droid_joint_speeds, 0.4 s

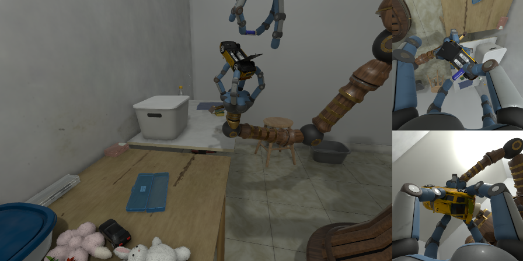R joints 42 26 -64 95 0 74 -27, 599 -91 392, -14 35 92, -98 8 -19, 75, tips 0 -52 175, 51 -9 177, -10 43 174, -44 6 176. L joints 26 105 -58 110 99 -94 -50, 576 -72 514, 28 -33 -90, 77 64 1, 44, tips 0 31 178, 115 0 177, 0 -33 178, -116 0 177. Torso joints 137. Camera 579 644 433, 24 -91 -35, -97 -24 -4

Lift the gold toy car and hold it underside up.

[-0.03, 0.05, 0.00, -0.03, 0.03, 0.12, 0.03, 0.69, 0.000, 0.000, 0.000, 0.000, 0.000, 0.000, 0.000, 0.000, 0.000, 0.003, 0.003, -0.003, 0.00, 0.00, -0.01, 0.00, 0.00, 0.01, 0.00, 0.85, 0.000, 0.000, 0.000, 0.000, 0.000, 0.000, 0.000, 0.000, 0.000, 0.000, 0.000, 0.000, 0.002]
